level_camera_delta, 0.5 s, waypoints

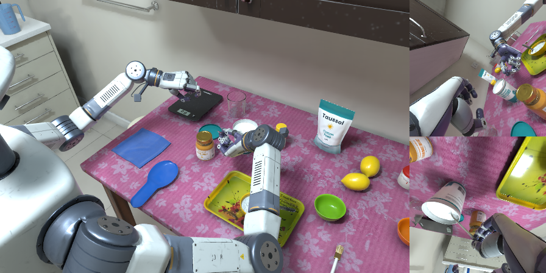R 20 694 790, -56 -1 83, -20 97 -12, 0, tips 15 41 124, 20 54 124, 4 51 122, -10 40 66, -21 39 60. L -79 635 922, 60 79 12, -77 53 36, 14, tips 17 -26 107, 17 -68 107, 6 -43 74, -10 -40 66, -21 -39 60. Base. Camera 837, -5 67 74, 100 7 0

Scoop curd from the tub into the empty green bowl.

R487514490526500467500t499517493i500489496m501497499r500500500l500500500 L500500500500500500501t500501500i500499500m500500500r500500500l500500500 B500500500
